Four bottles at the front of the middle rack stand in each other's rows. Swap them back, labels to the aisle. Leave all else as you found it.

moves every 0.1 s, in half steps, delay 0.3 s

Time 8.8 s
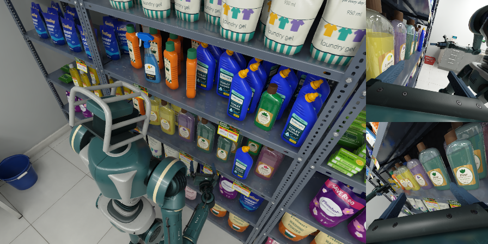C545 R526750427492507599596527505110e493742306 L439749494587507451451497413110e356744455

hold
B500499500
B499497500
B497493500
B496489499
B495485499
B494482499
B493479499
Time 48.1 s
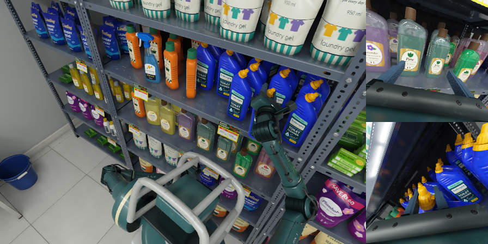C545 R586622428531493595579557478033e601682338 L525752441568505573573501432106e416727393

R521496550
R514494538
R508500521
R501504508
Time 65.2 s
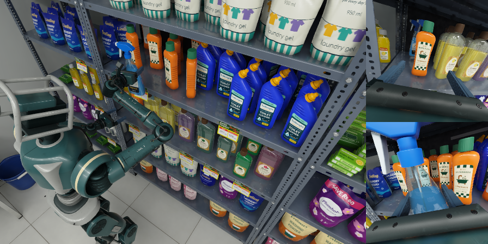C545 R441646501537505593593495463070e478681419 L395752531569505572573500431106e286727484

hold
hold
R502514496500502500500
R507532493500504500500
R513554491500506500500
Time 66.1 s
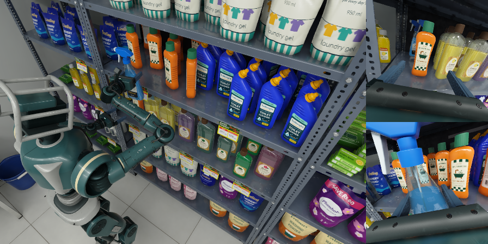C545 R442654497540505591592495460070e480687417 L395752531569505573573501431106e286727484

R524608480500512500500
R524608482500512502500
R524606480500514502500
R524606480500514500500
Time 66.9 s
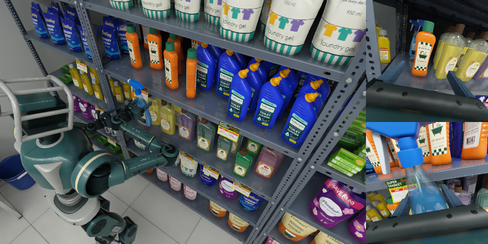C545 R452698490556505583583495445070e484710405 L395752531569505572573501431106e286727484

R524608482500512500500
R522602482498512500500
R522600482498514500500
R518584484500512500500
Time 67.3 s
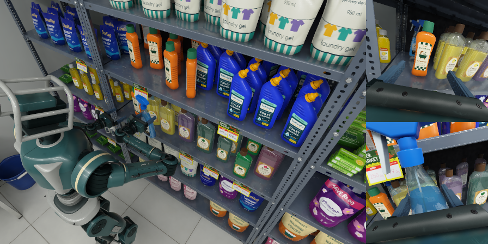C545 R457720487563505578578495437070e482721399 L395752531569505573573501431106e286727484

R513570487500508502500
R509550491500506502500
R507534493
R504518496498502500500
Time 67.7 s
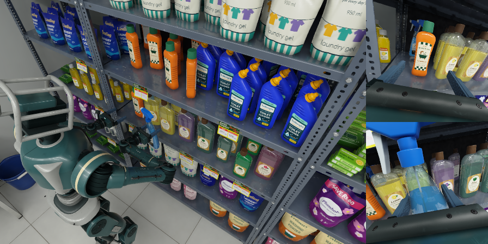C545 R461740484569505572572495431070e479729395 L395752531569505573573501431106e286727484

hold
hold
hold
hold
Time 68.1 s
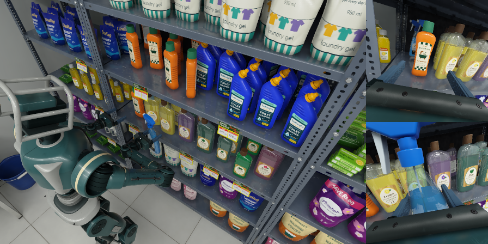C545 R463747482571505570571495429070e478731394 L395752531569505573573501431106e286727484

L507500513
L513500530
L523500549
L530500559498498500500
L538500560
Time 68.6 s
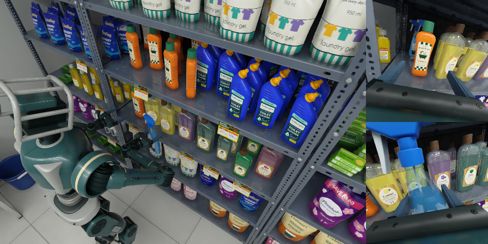C545 R463747482571505570571494429070e478731394 L396752533569505573573500431106e287728485

L540500555
L534500542
L523500527
L511500513
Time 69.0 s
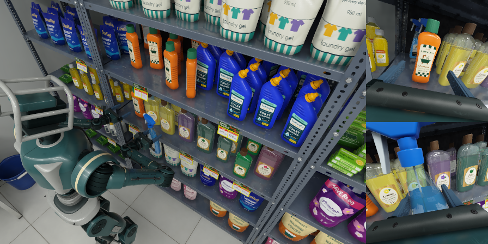C545 R463747483571505570571494429070e478731394 L403752544568505573573500432106e295730488

hold
hold
hold
hold
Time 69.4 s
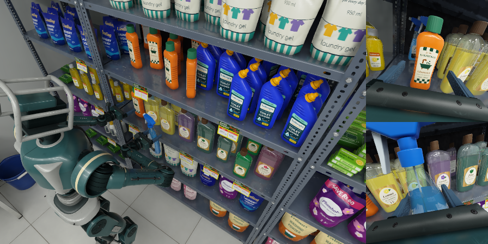C545 R463747483571505570571495429070e478731394 L407752550568506573573500432106e299731490

hold
L498500500
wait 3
L512498515
L529496533
L541494549
L545496551
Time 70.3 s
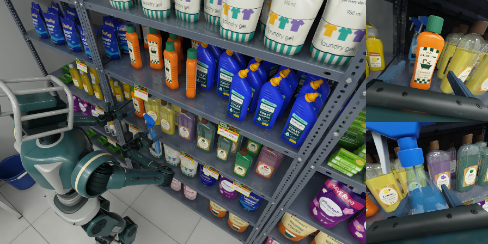C545 R463747483571505570571494429070e478731394 L407752550568506573573500432106e300731490

L545496551
L545498551
L539500546
L532500536
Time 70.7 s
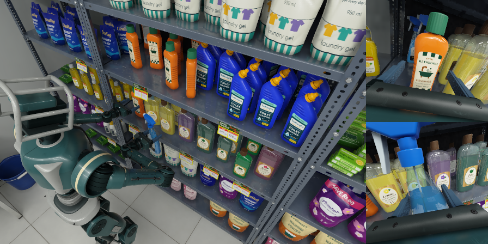C545 R463747483571505570571494429070e478731394 L416751559568506573573500432106e311733493

L518498520
hold
hold
L498500498500500500460
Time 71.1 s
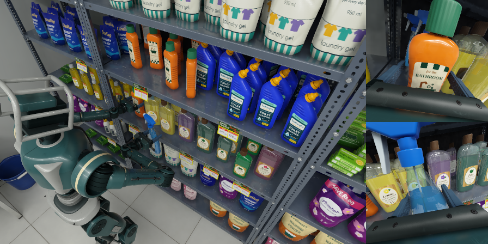C545 R463747483571506570571494429070e478731394 L424751568568506573573500432106e321733494

L498500500500500500460
L500500500500500500460
hold
hold
L498500500500500500460
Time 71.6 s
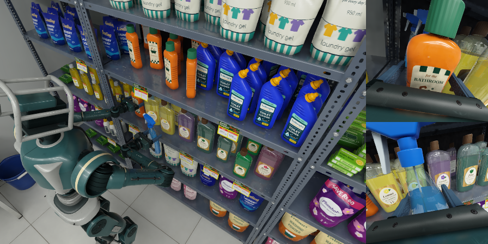C545 R463747483571505570571494429070e478731394 L424751568568506573573500432106e321733494

L498500500500500500460
L500500500500500500460
L500500500500500500490
L500500498502500500490
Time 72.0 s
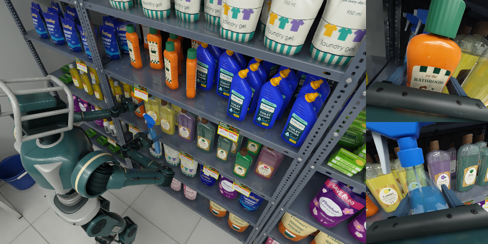C545 R463747483571505570571494429070e478731394 L424751568568506573573500432078e320733494

L500500498502500500490
L500500500500500500490
hold
hold
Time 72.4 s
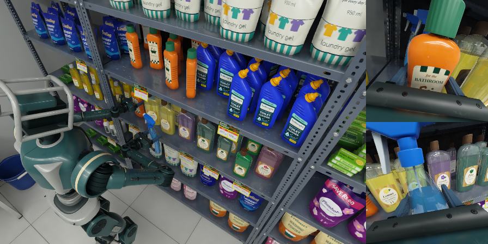C545 R463747483571505570571494429070e478731394 L424751568568505573573500432075e321733494

hold
hold
L500488500
L498476498
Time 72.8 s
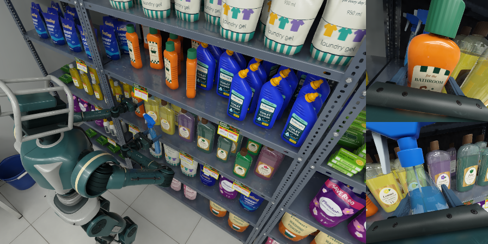C545 R463747483571505570571494429070e478731394 L424751568568505573573500432075e321733494

L495472493
L489476487
L479486472
L468490460
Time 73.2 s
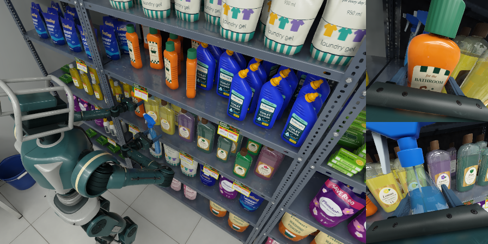C545 R463747483571506570571494429070e478731394 L423749568568506573573500432075e319731496

L456494445
L449494434
L445494428e431490483
L442494425e432486481
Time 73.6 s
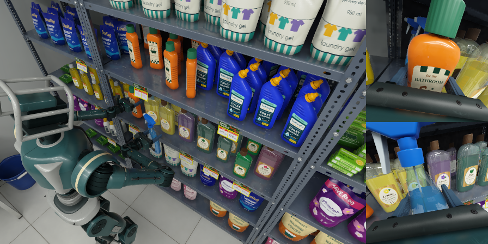C545 R463747483571505570571494429070e478730394 L417748560568506573573500432075e310730494

L440494423e432484477
L440494419e436484475
L448494426e446484478
L458496439e458484481
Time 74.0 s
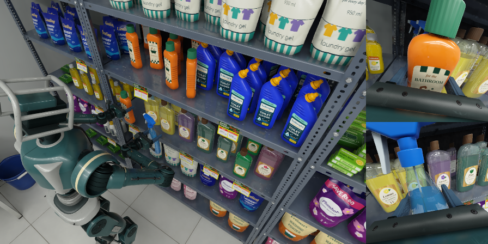C545 R463747483571505570571494429070e478730394 L405748545568506573573500432075e295728490

L468496456
L479496470
L488496483
hold
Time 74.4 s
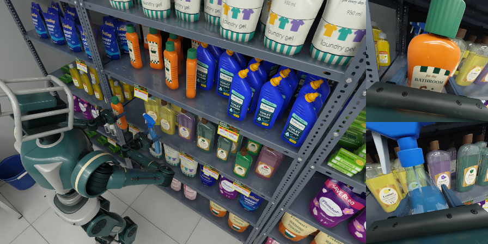C545 R463747483571505570571494429070e478730394 L396747532568506573573500432075e286724486

hold
hold
hold
hold
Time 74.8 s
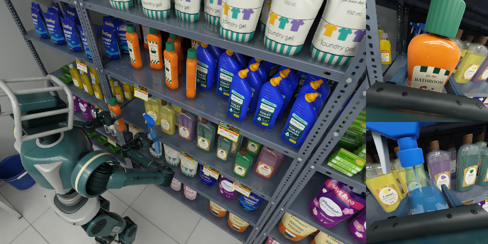C545 R463747483571506570571494429070e478730394 L394747530568506573573500432075e284724486

L500494500
hold
hold
hold
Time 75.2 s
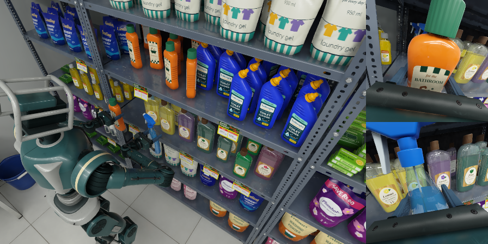C545 R463747483571506570571494429070e478730394 L394747530568505573573500432075e284724486

L505484492
L511466489
L522446484
L528434481500498500500
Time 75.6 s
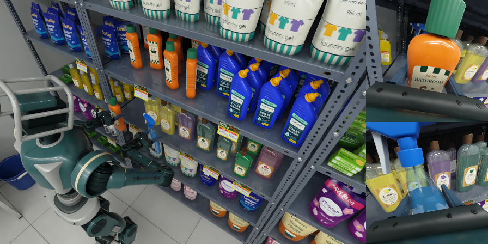C545 R463747483571506570571494429070e478730394 L395746530568505573573500432075e284724486

L535418474
L539408472
L541400470502498498500
L543400470
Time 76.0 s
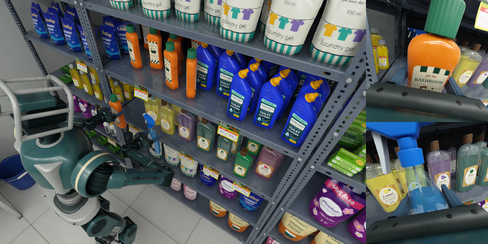C545 R463747483571505570571494429070e478730394 L400734526567506574574500433075e288723489

L545398471
L545398473
L545400475500498500500
L545400475
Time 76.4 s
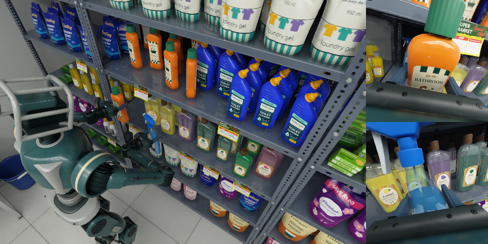C545 R463747483571505570571494429070e478730394 L409713520566505575575500434075e300724495

L547398475502498498500
L547398477
L547398477
L547398477500498498500
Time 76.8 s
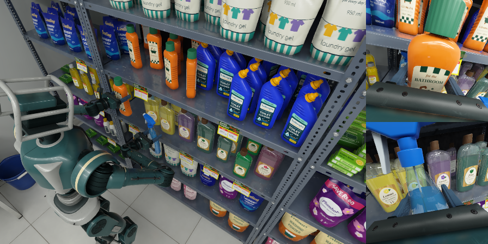C545 R463747483571505570571494429070e478730394 L418693515565506576576500435075e320720502

L548400479
L550400483
L550400487502498500500
L551404489
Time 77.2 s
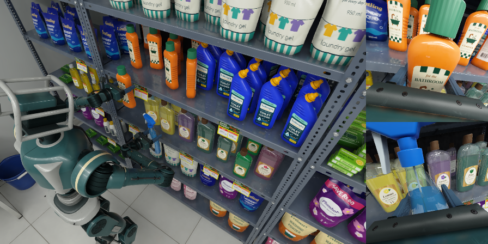C545 R463747483571505570571494429070e478730394 L428673510564505576577500436075e341710505

L549414495
L546428503500500498500
L539446512
L534464520
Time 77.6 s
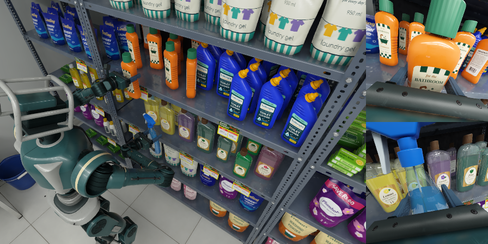C545 R463747483571505570571495429070e478730394 L439654508563505577577500437075e357695504

L533480532
L534490542
L540496557
L545498565
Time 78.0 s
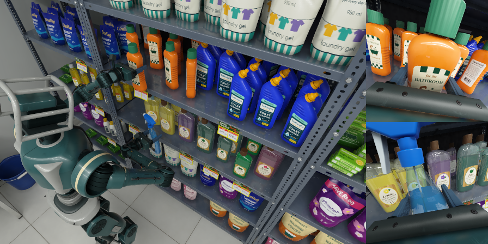C545 R463747483571506570571494429070e478730394 L447646512563505577577500437075e362689502

L547498567
L544498563
L537498550
L526498539
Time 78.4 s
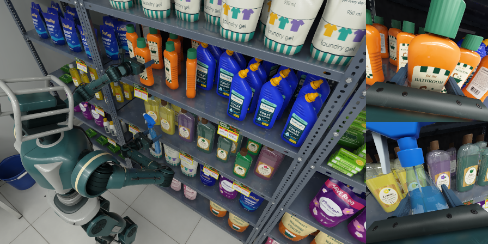C545 R463747483571506570571494429070e478730394 L457646525563505577577500437075e364688501

L516504524
L507506511
L502506502
L498500500500498500500
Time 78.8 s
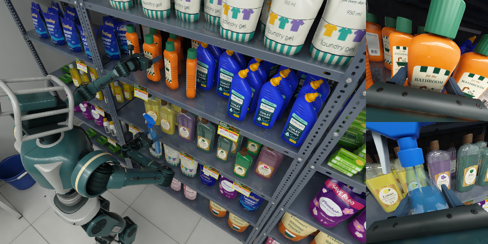C545 R463747483571506570571494429070e478730394 L463646534563505577577500437075e367686499

hold
L498496498
hold
hold
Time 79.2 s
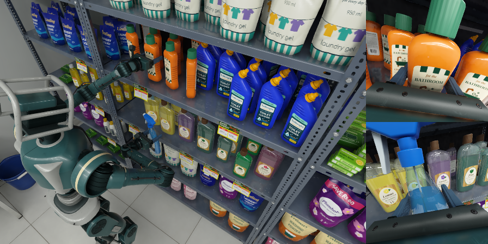C545 R463747483571506570571494429070e478730394 L464647535563505578578500437075e367687499

hold
L496496496
hold
hold
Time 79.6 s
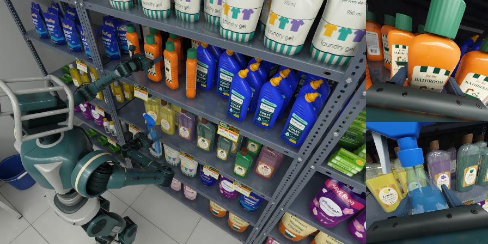C545 R463747483571506570571494429070e478730394 L464647535563505578578500437075e367686499

L498496500
hold
L498498498
L498502498
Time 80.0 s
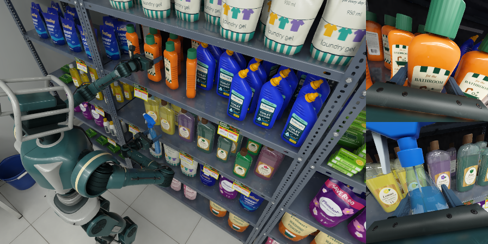C545 R463747483571506570571494429070e478730394 L464647535563505578578500437075e367687499

L498508498
L498508498
L498508498
L498508498
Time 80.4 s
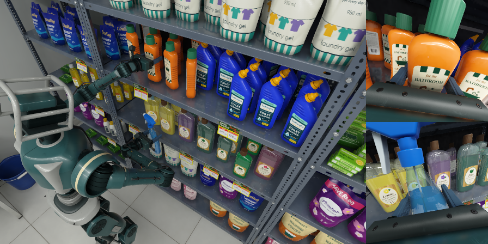C545 R463747483571506570571494429070e478730394 L464648535563505578578500437075e367687500

L498510498
L500496498
hold
hold
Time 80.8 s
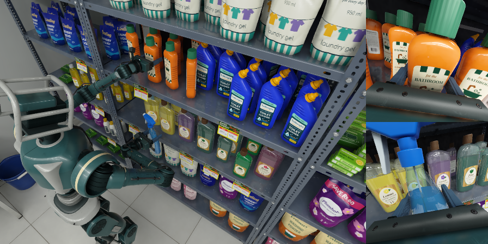C545 R463747482571505570571494429070e478730394 L463649534563504578578500437075e366689500

L498496498
hold
hold
L498498498500500500531
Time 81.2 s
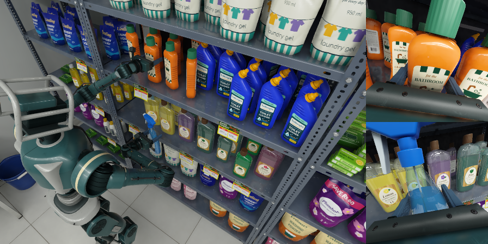C545 R463747483571506570571494429070e478730394 L464650535563505578578500437075e366688500

hold
hold
hold
hold
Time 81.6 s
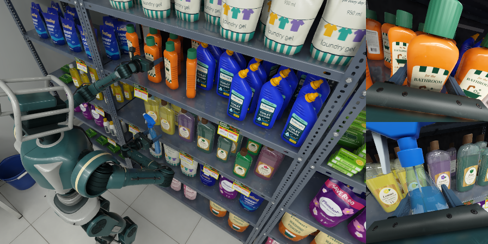C545 R463747483571505570571494429070e478730394 L463649534563505578578500437087e366688500

L500502500
L497502494
L484500478
L468500458
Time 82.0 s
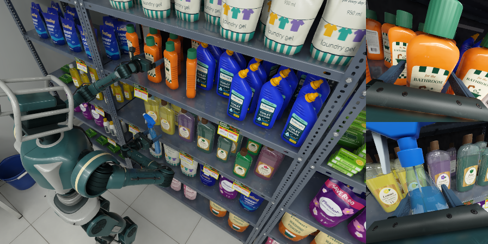C545 R463747483571505570571494429070e478730394 L463649534563505578578500437106e366688500

L454498441
L445500432
L438500421
L434500417500500502500
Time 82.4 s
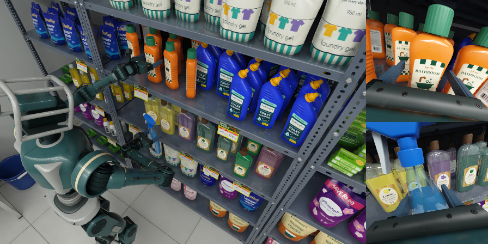C545 R463747483571505570571494429070e478730394 L458649527563505578578500437106e363690501

L437498415
L442498421
L454498439
L468498458e506498497
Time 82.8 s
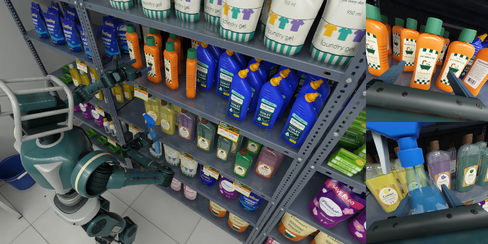C545 R463747483571505570571494429070e478730394 L445649510563505578578500437106e360691503

L484500478e506502497
hold
hold
hold
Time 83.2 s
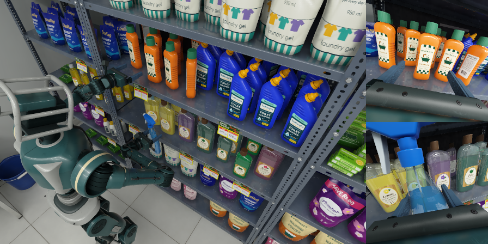C545 R463747483571505570571495429070e478730394 L438649501563505578578500437106e361690503

L500498500
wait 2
L500500502
hold
L500500500
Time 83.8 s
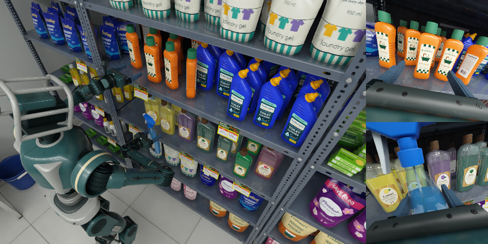C545 R463747483571505570571494429070e478730394 L438649501563505578578500437106e361690503

hold
hold
B500502502
B501506505
B501512510
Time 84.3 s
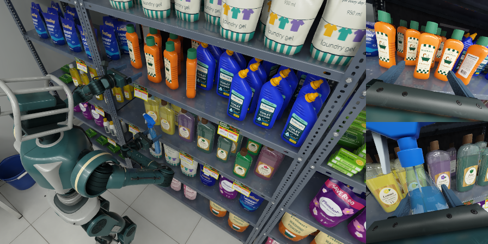C545 R463747483571505570571494429070e478730394 L438649501563505578578500437106e361690503

B502519515
B502524520
B502529523
B502532526
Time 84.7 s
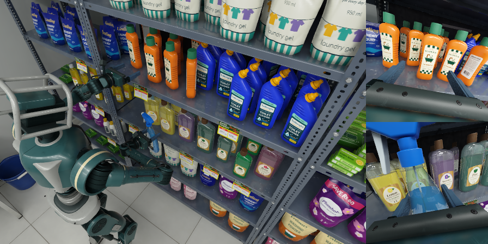C545 R457747488569505572572495431070e474730400 L432649505561505579579500439106e354690505

B503535529
B503536530
B503538531
B503537531
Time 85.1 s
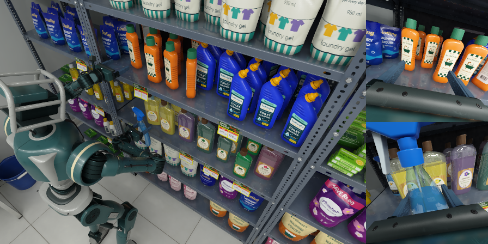C545 R439747502563505577577494437070e463730416 L413649518555505584584500445106e336690512

B503536530
B503534528
B502531525
B502527522
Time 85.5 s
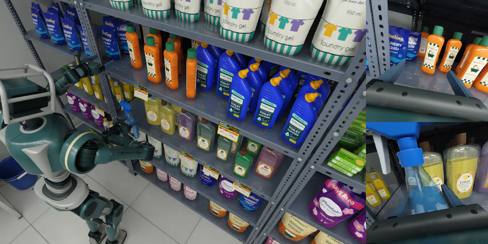C545 R417747518556505582583494444070e448730434 L389649532547505588588500453106e313690519

B502522519
B502516514
B501510509
hold
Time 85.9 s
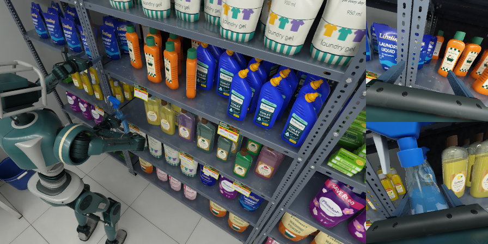C545 R399747529551505586586494449070e436730447 L370649540541505591591500459106e295690522

hold
hold
hold
hold
